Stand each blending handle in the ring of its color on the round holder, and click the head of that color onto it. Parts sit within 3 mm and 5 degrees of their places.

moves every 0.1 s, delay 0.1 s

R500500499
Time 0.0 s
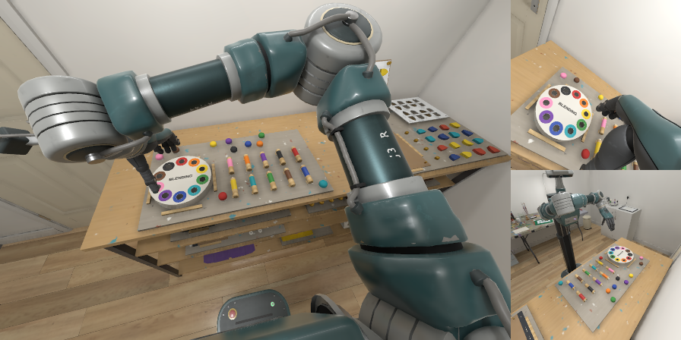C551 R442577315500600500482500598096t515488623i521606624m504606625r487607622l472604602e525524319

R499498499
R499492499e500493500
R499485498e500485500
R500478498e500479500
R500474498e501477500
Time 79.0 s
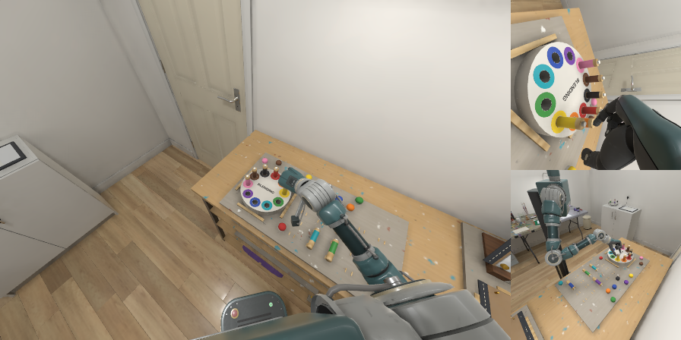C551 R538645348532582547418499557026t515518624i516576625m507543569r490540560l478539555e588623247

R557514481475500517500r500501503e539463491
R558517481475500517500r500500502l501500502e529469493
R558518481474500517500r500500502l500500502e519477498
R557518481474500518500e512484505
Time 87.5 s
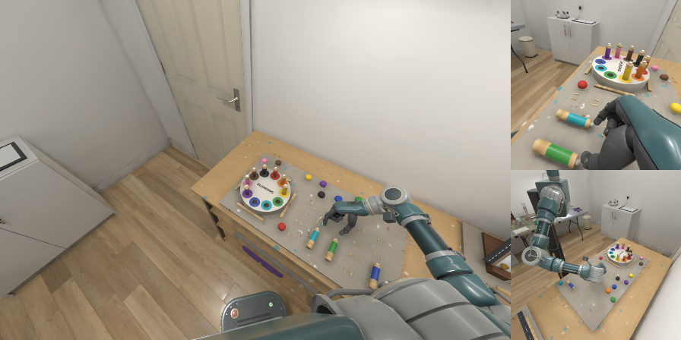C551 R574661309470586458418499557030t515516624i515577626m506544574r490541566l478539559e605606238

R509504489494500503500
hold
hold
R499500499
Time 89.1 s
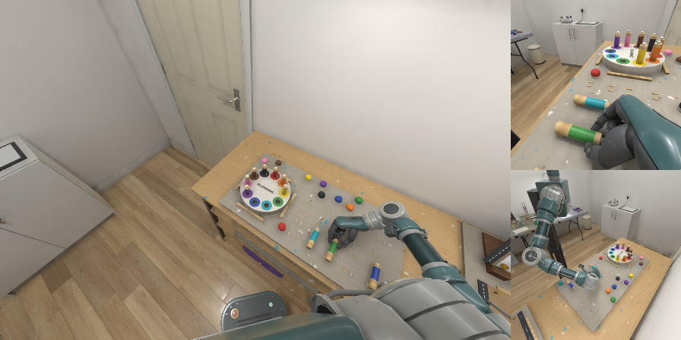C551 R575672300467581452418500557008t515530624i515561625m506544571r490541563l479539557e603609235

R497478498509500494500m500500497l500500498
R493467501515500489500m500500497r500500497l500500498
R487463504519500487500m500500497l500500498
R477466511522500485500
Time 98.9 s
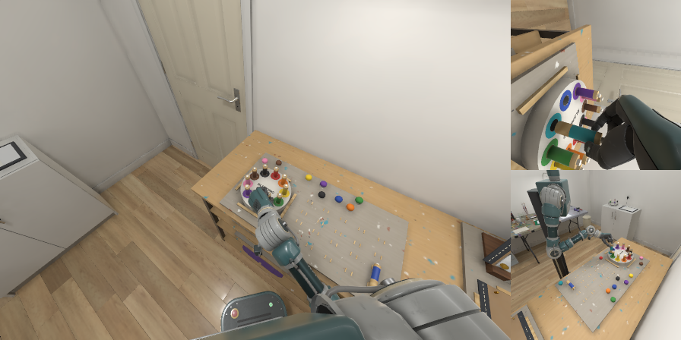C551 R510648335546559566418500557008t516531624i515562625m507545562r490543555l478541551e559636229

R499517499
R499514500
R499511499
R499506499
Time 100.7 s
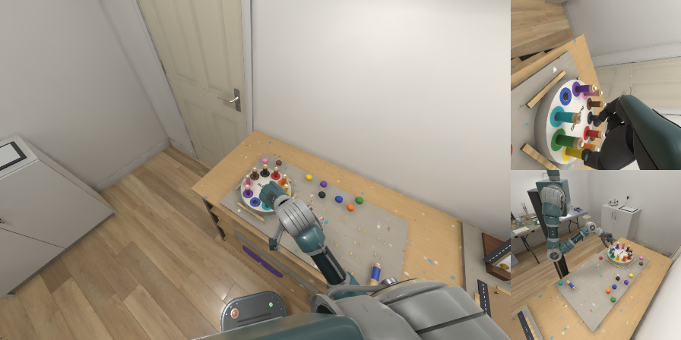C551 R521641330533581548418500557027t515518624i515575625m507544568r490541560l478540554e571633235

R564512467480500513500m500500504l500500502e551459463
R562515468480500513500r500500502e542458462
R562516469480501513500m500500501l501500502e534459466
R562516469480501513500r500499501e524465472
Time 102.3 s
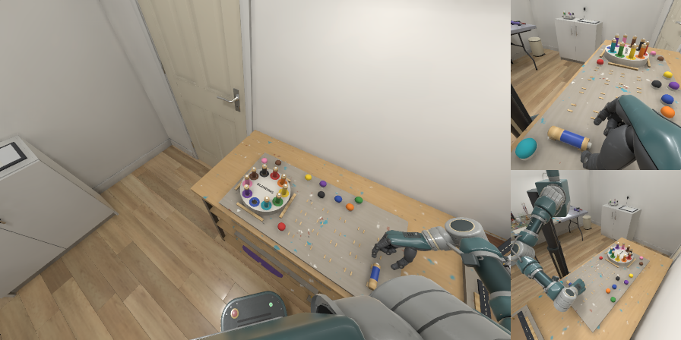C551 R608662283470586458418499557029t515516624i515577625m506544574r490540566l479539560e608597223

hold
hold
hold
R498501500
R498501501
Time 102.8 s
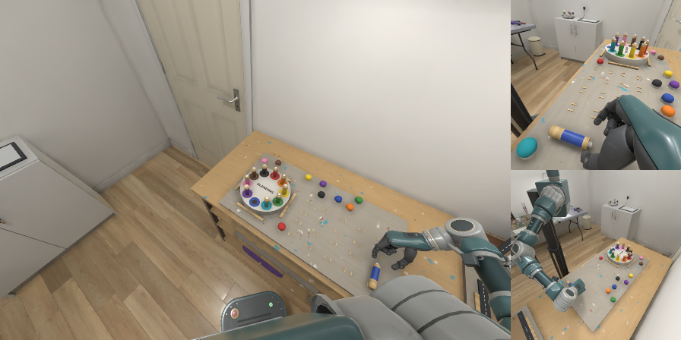C551 R608662283471586458418500557029t515516624i515577625m506544574r490540566l479539560e608597223

hold
hold
hold
R496508495t500503500i500498500
R493517491t500508500i500492500
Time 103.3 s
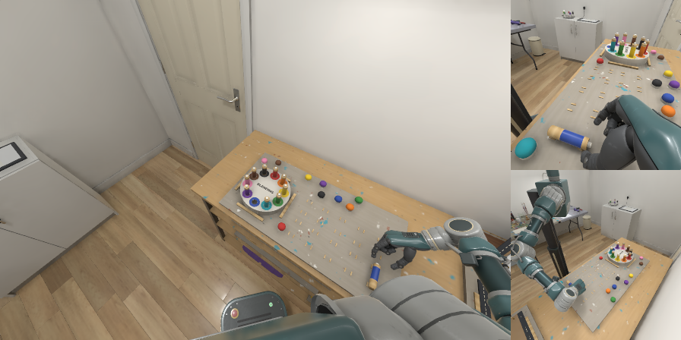C551 R608663283471586458418500557029t515516624i515577625m506544574r490540566l479539560e608598224

R491521489t500512500i500489500
R491519490t500511500i500489500
R494513494t500510500i500489500
R496507496t500500499i500498500
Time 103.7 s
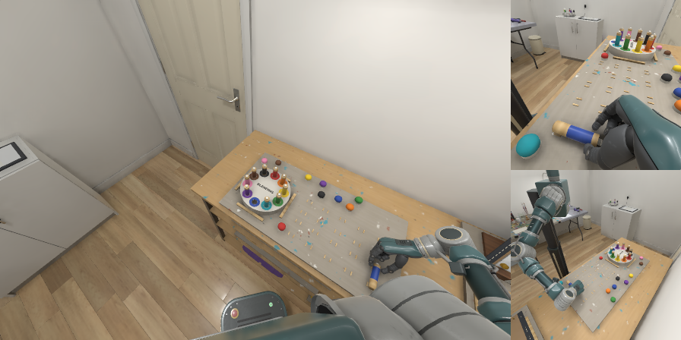C551 R605671279471586458418500557011t515528624i515565625m506544574r490540566l479539560e606601222

R498502499t500504498i501494498m500500499r500500499l500501498
Rt501510497i502490496m500500497r500500497l501500497
Rt501513497i502489496l501500497
R499497500t501513497m500500497r500500497l501501497
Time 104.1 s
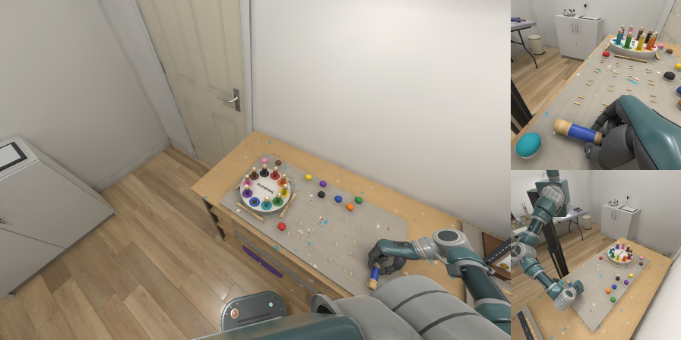C551 R605672279471586458418500557008t515529623i516562624m506544572r490540564l479539558e605601221

R496487502503500498500m500500497r500500497l501500497
R491475506507500495500i501489497m500500497l500500498
R476470518511500492500m500500497r500500497l500500498
R462471530514500490500e496497486
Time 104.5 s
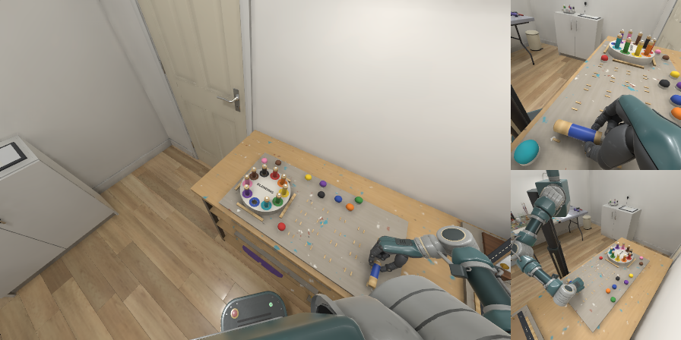C551 R603666281475590463418500557008t515531624i516562625m506544568r491540560l479539555e605600218

R453472540516500489500m500500497r499501497l500501498
R451472543516500489500
R449473544517500489500m500500497l500501498
R448473542517500489500
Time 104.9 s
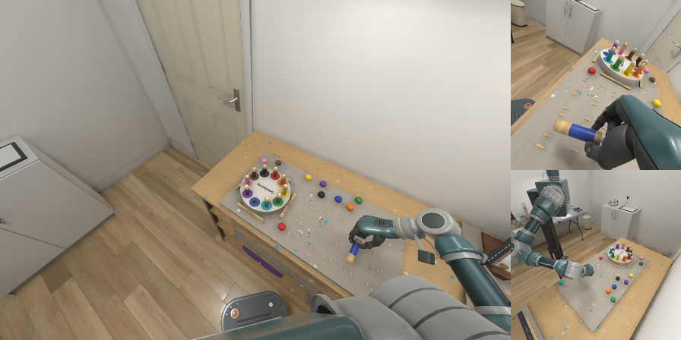C551 R585655297490598484418501557008t515531624i515562625m507544565r490541557l479541552e603600213

R445473540518500489500m500501498r500501499l500501499
R444473538518500488500
R442473535518500488500
R440474532518500488500r500502499e497517536
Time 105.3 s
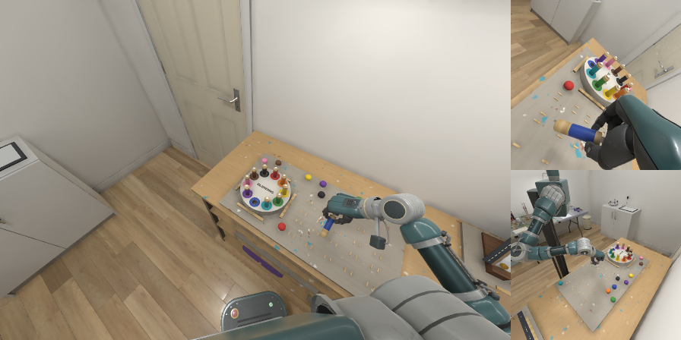C551 R564644314507599509418501557008t515531624i515562625m507545563r490542556l478542551e604604220

R437474528517500489500e490523543
R436474525517500489500e481529550
R435474522518500489500e469533553
R434476520518500489500e456537555
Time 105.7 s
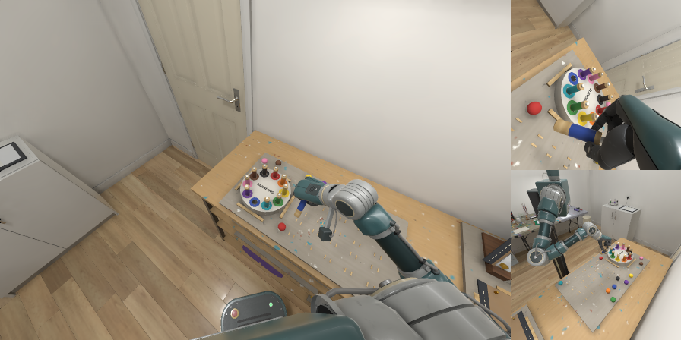C551 R539633326523592532418501557008t515531624i515562625m507545563r490543556l478542551e600612238

R433477518518500488500e444536553
R433482517518500488500
R435500515520500487500
R440520513521500486500
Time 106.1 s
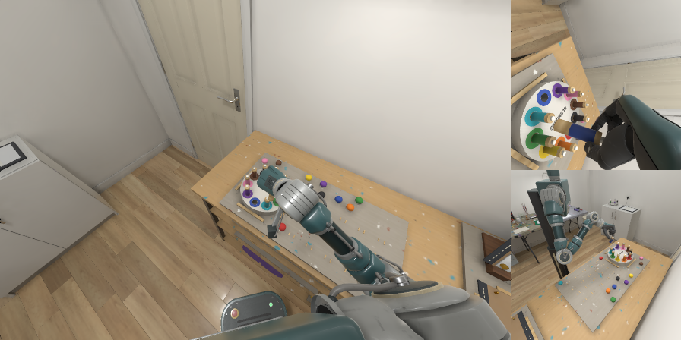C551 R513625335537576553418500557008t515531624i515562625m507545563r490543556l478542551e578627259

R457539507518500487500
R475550503514500490500
R491548500509499494500
R498535498506499497500
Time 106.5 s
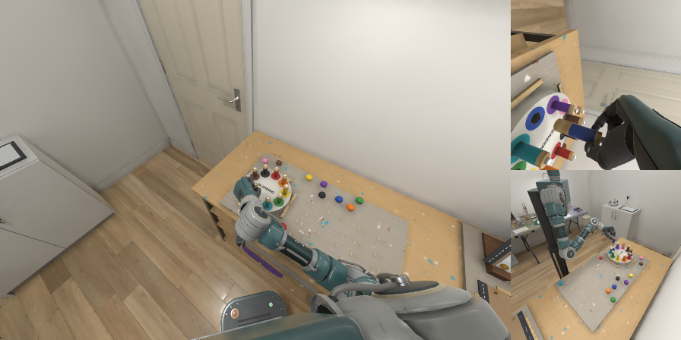C551 R498640339549555568419501558008t515531624i515562625m507545563r490543556l478542551e564634258

R501519498503499498500
R500508498
hold
hold
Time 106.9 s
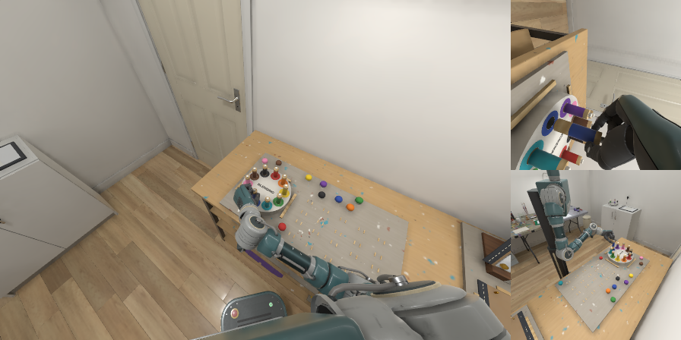C551 R498647339549551570418500557008t515531624i515562625m507545563r490543556l478542551e565634254

hold
hold
hold
R500499498
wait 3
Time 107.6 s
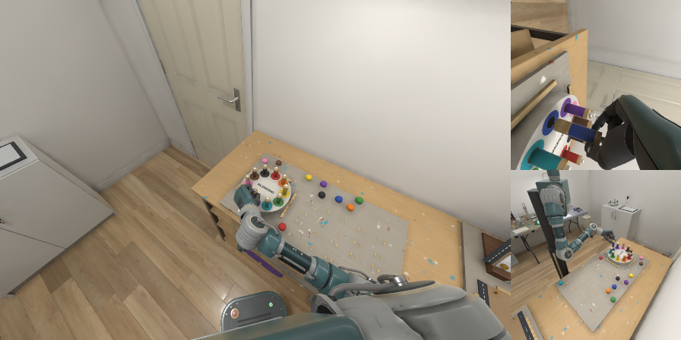C551 R498647339549552570418500557008t515531624i515562625m507545563r490543556l478542551e565634253

R500502499500500501500
R501505500
R500509499
R499512499
R499515498
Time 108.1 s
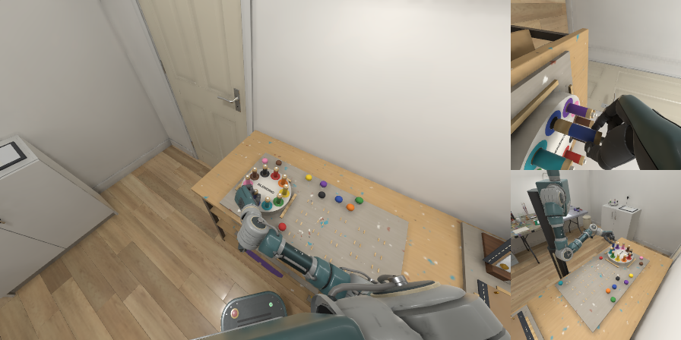C551 R498649339549552570418500557008t515531624i515562625m507545563r490543556l478542551e566634253

R499516499e503500499
R499514499
R499510499
R499505499
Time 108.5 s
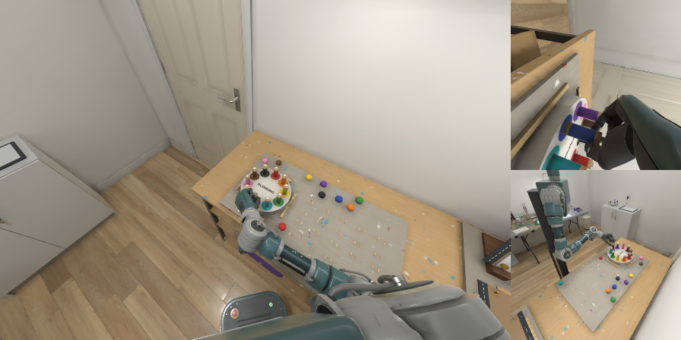C551 R498655339549552570418500557008t515531624i515562625m507545563r490543556l478542551e566634252

hold
hold
hold
R500500499t501506499i501494499
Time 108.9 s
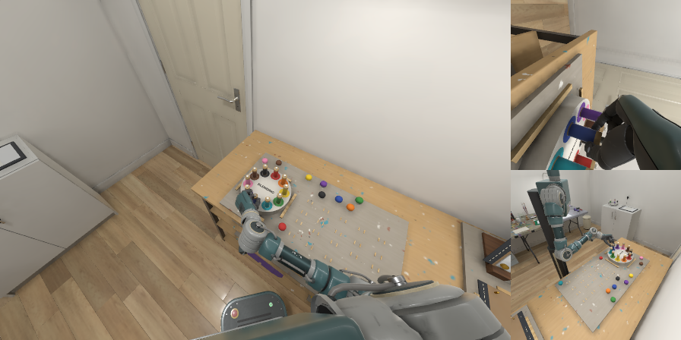C551 R498656339548552570418500557008t515531624i515562625m507545563r490543556l478542551e566634252

R500501499t501500500i500499500
Rt500499500i500501500
R499499499t500498500i500501500
R499492498t500498500i500502500
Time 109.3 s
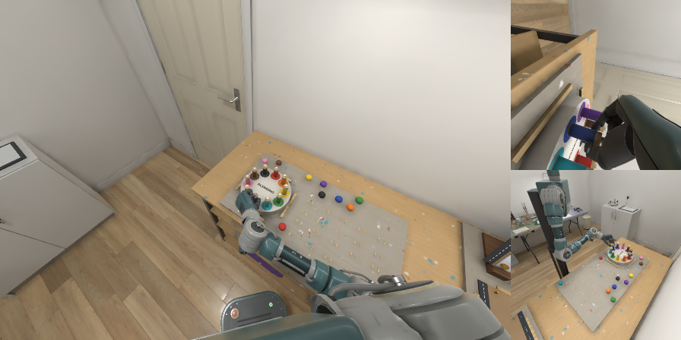C551 R498656339548552570418500557010t515529624i515564625m507545563r490543556l478542551e566634252

R499484499t500497500i500503500
R499478499t500494500i500507500m500498503r500498504l501498502
R499475499t500494500m500499506l501497503
R499477498i500505500m500500506r500498507l500498505
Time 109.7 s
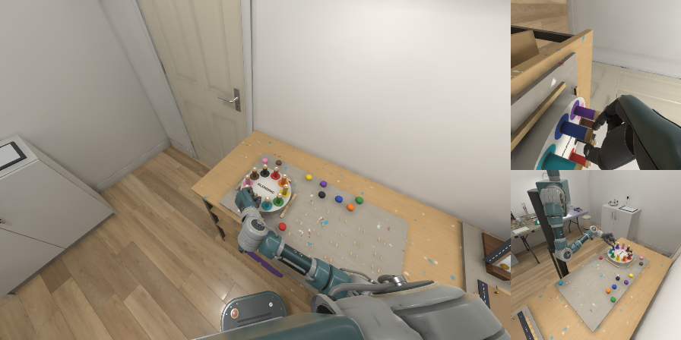C551 R498651339548552570418500557016t515526624i515568625m507544564r490543557l478541552e566634253

R499483498m500500506
R499491499m500500505l500500502
Rm500500504r500500502l501500502
Rr500500502
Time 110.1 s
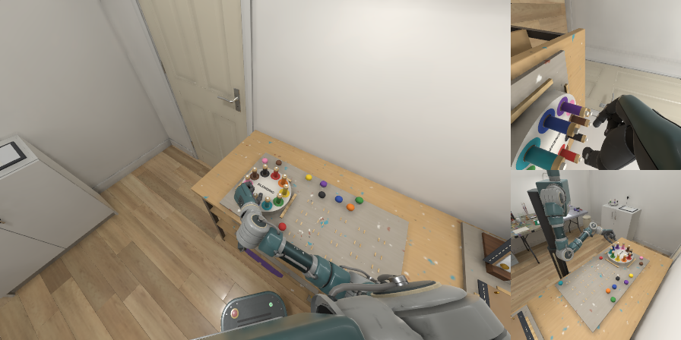C551 R498644339548552570418500557022t515522624i515573625m507544572r490541563l478539556e565634254

Rr500500502
Rl500500502
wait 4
Rt500498501i500502501m499500502
Rt500492502i501510502m499500510
Rt500481502i502520501m498509532
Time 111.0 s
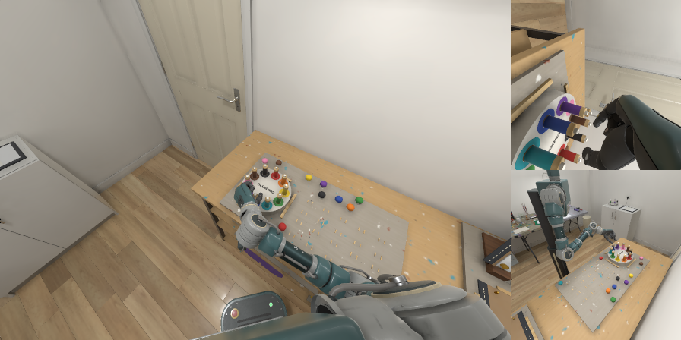C551 R498644339548552570418500557023t515521624i515574626m506544574r490541566l479539559e565634254

Rt500473499i506526498m498537546
Rt501476497i506522497m500559537
Ri506512498m502545517
Ri503504499m502526502
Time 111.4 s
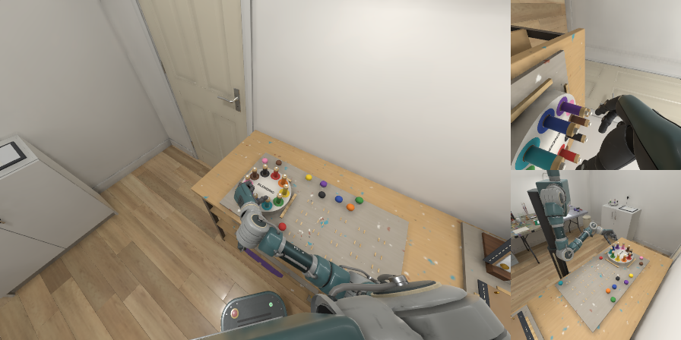C551 R498644339548552570418500557081t515494625i521601625m504578623r490541566l479539559e565634254

Rm501511500
hold
hold
hold
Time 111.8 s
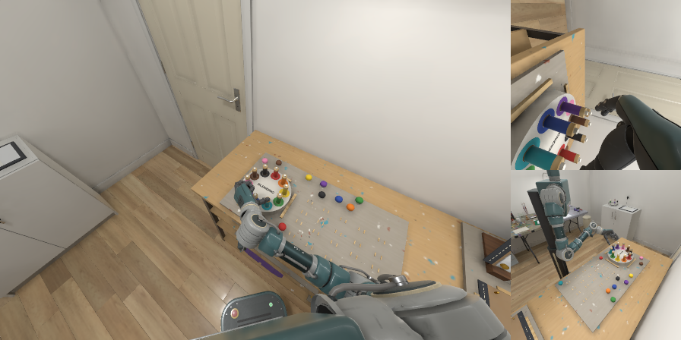C551 R498644339548552570418500557096t516488623i523605624m506606626r490541566l479539559e565634254

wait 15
R501487499498501502500t499506501i500496501m500499499
R507476498496501504500t499512501i500490501m500493499
R525477497494502506500t500516501i500486501m500488500
R545487495492503507500t500513500i500488500m500487500e542483496
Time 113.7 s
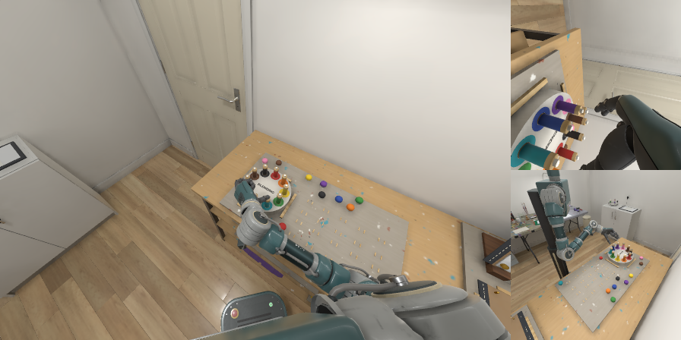C551 R499639339547555568418499558093t515494624i523600625m506604625r490541566l479539559e565634255

R560498493491503508500t500512500i500489500m500487500
R565505492491503507500t500507500i500496500m500488500
R566510491491503507500i500496500m500495500
R566510491492503507500i500496500m500495500
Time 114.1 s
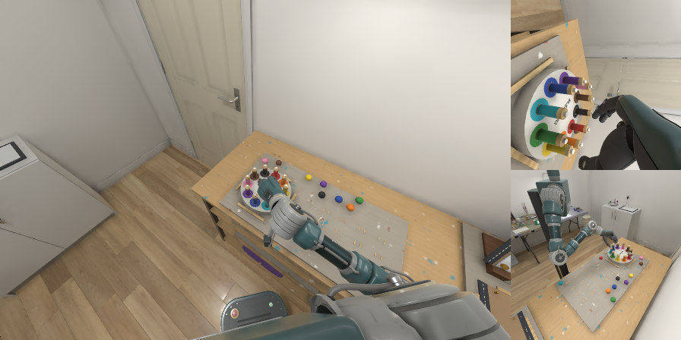C551 R521638336543568559421497561061t515510624i523586626m506587625r490541566l479539559e586624251

R565510490492503507500t500504500i500499500m500499500
R563510488491503507500t500501500i500499500m500498500
R557510485491502507500t500503500i500498500m500498500e538436471
R551509482492502507500t500499500i500498500m500499500e520456461
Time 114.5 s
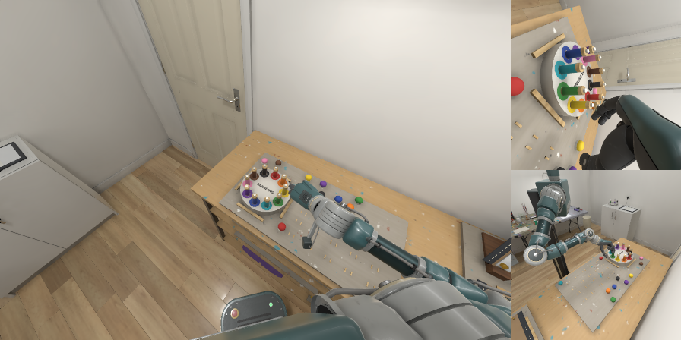C551 R548643332537579549423497564055t515513624i523584626m506583625r490541566l479539559e610598241

R550510476492503507500e506472450
R552511467491504507500e499476445
R551511460490504507500e496473446
R545511457491503507500e488483446
